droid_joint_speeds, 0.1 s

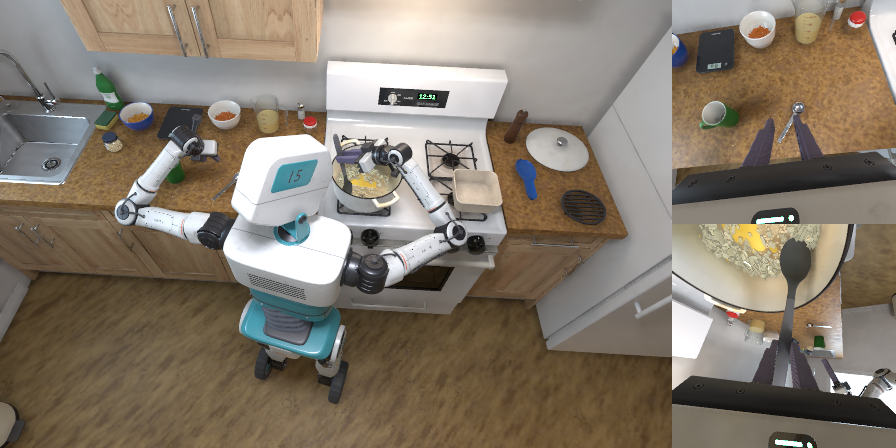R joints 76 45 -53 107 -80 63 167, 498 -26 1172, 26 79 -55, -95 31 0, 23. L joints -7 80 46 128 -98 106 43, 381 448 1131, 48 13 -87, 26 -97 0, 36. Torso joints 391. Base. Camera -464 -267 2216, 54 14 -83, 29 -96 2

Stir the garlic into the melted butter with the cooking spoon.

[-0.23, 0.59, 0.29, 0.14, 0.47, 0.12, -0.43, 0.99, 0.00, 0.00, 0.00, -0.01, 0.00, 0.00, -0.01, 0.72, 0.000, 0.000, 0.000, 0.00]
